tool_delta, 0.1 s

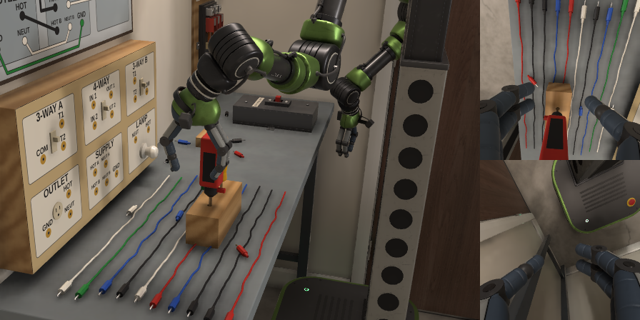R 396 741 1944, 0 100 0, -54 0 -84, 40, tips 0 -29 145, 12 28 147, -12 28 147. L -67 443 1048, 0 100 0, -96 0 27, 64, tips 0 41 145, 12 -41 147, -12 -40 147. Base. Camera 1492, 1 38 93, 100 -4 0

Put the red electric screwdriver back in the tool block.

done
